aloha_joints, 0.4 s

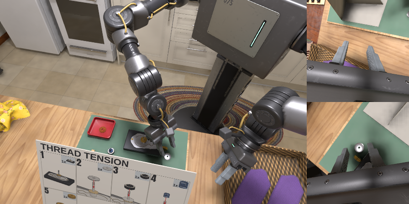R joints 83 7 -101 85 -48 -2 -100, 538 83 877, 4 50 -87, 100 -7 0, 44. L joints 102 38 -121 137 -72 -50 131, 516 265 957, 65 0 -76, -63 -56 -54, 44. Torso joints 750. Base. Camera 805 229 1540, -45 -41 -79, -72 69 6
[1.788, 0.656, -2.106, 2.384, -1.251, -0.872, 2.286, 0.40, 1.442, 0.121, -1.764, 1.475, -0.831, -0.030, -1.753, 0.40, 0.750, 0.000, 0.000, 0.000]

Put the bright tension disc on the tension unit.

[1.788, 0.656, -2.106, 2.383, -1.250, -0.872, 2.285, 0.40, 1.435, 0.121, -1.767, 1.467, -0.826, -0.027, -1.762, 0.40, 0.750, 0.000, 0.000, 0.000]
